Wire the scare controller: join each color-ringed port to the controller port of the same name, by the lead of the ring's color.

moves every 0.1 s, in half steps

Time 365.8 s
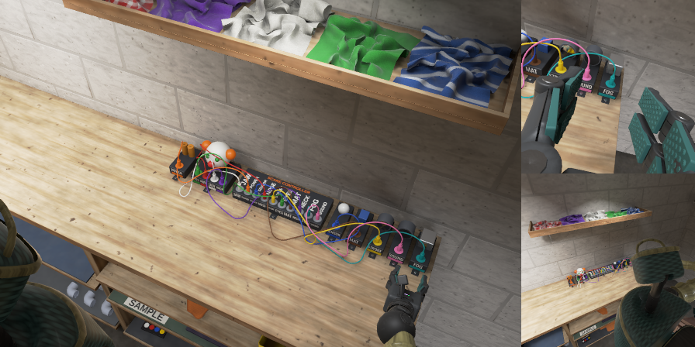C548 R596799417538545581590500457060e551733259

hold
hold
hold
hold
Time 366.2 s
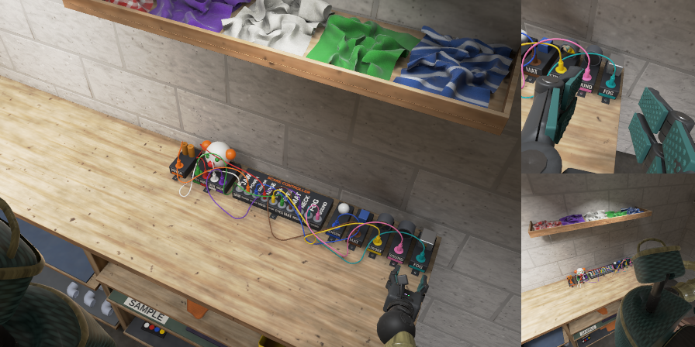C548 R596799417538545581590500457060e551733259

hold
hold
hold
hold
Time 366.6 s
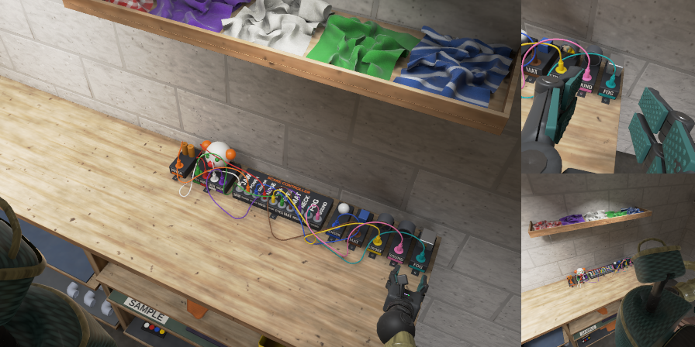C548 R596799417538545581590500457060e551733259

done
